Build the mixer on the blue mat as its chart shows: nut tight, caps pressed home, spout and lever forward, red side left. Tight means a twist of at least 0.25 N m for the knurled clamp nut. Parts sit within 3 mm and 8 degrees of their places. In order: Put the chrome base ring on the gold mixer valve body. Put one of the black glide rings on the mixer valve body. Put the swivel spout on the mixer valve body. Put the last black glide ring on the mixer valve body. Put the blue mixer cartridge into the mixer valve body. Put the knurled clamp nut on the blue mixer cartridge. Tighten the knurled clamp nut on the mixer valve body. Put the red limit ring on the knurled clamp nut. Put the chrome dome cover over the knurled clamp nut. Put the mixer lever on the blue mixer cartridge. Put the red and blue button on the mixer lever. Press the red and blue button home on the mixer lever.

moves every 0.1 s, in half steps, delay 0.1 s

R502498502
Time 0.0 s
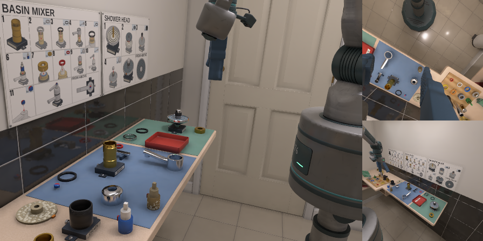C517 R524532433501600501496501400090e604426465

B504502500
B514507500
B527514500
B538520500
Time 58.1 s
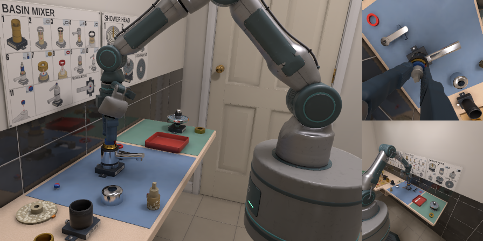C517 R452593476499600499546499411023e530473468

R504518500
R503498499
hold
hold
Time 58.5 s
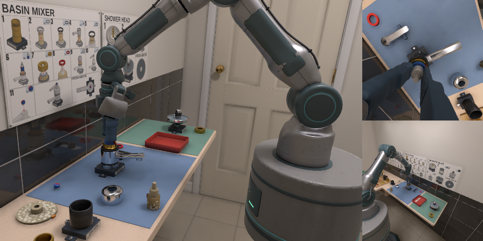C517 R452593476499600499546499411023e530473468

hold
hold
hold
R504478500
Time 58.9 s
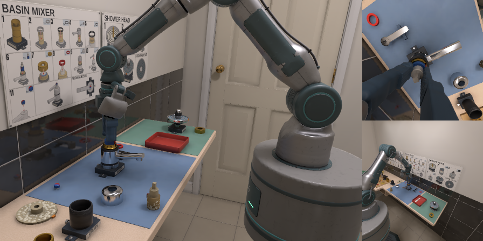C517 R452593476499600499546499411023e531473468

R504462500
R504452500
R504460500
R503474499
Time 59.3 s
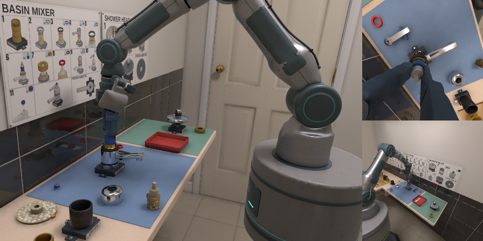C517 R453587476499600499546499411023e533470468

hold
hold
hold
hold
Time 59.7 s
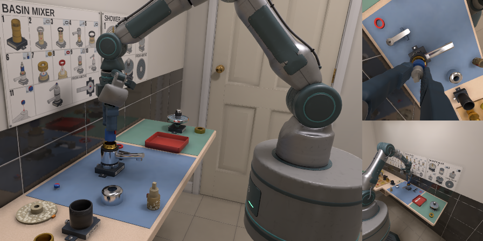C517 R453584476500600499546499411022e534469468

R503500499
R502506501
R502508501
R502508501
R503508499
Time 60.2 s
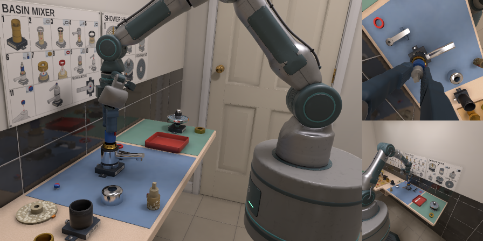C517 R453586476500600499546499411022e533470468

R503508499
R503508499
R503508499500498500500
R503508499
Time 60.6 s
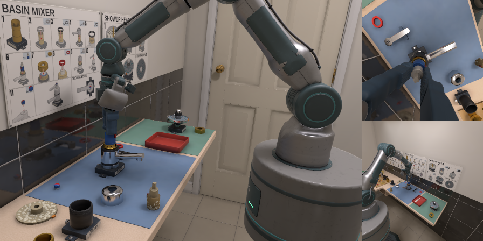C517 R452588476499600499546499411022e533471468

R503508499500500500500
R503508499
R502508501
R504508502
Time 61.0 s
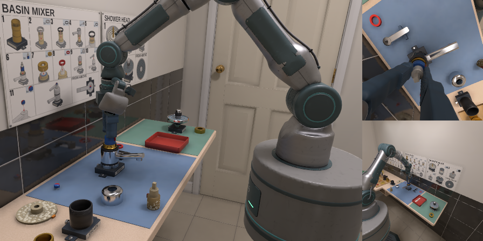C517 R452590476499600499546499411022e532472468

R503508499
R503508499
R503508499
R503508499
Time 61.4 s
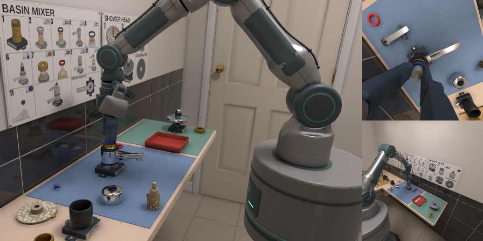C517 R452592476499600499546499411022e531472468

R504510500
R504514500
R500498500
R503498499
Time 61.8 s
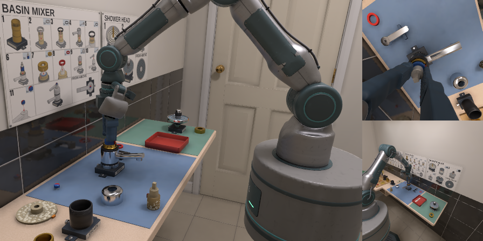C517 R452593476499600499547500411023e530473468

hold
hold
hold
hold
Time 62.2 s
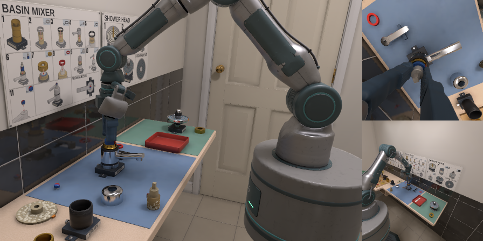C517 R452593476499600499546499411023e531473468

R504494500
R504480500
R504462500
R504452500
R504458500
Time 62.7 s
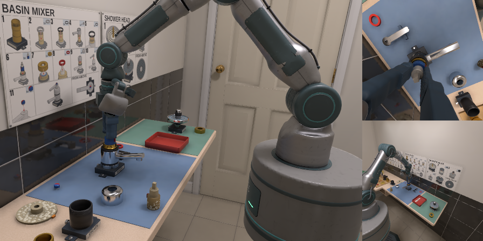C517 R452589476499600499546499411023e532471468

R502474501
R500490500
hold
hold
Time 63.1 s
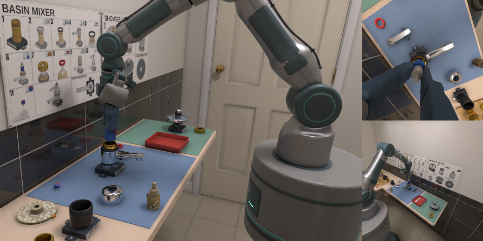C517 R453584476499600499546499411022e534469468

R503498499
R503502499
R503506499
R502508501
R502508501
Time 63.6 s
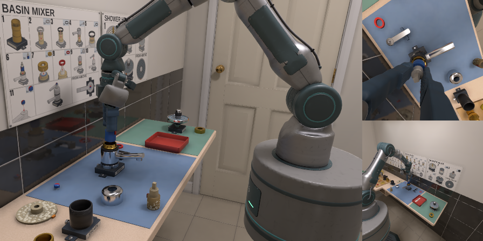C517 R453585476499600499546499411022e534470468

R500508500
R501508498
R503508499
R503508499
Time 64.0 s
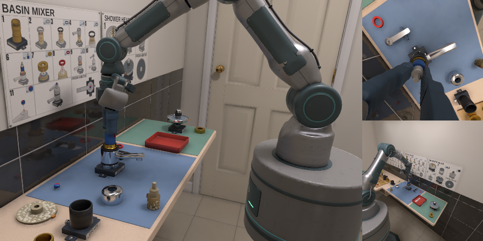C517 R452587476499600499546499411022e533471468

R502508501
R502508501
R503508499
R503508499
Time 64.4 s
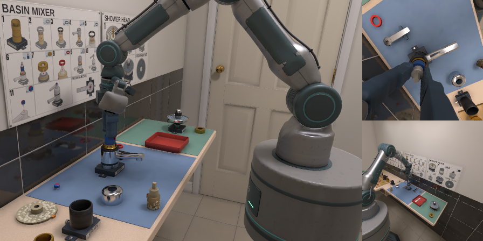C517 R452590476499600499546499411022e532472468

R503508499
R502508501
R502508501
R502508501
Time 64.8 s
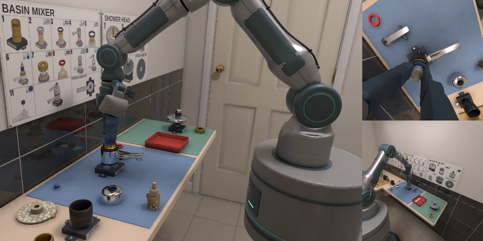C517 R452592476499600499546499411022e531473468

R503508499
R503512499
R502498501
hold
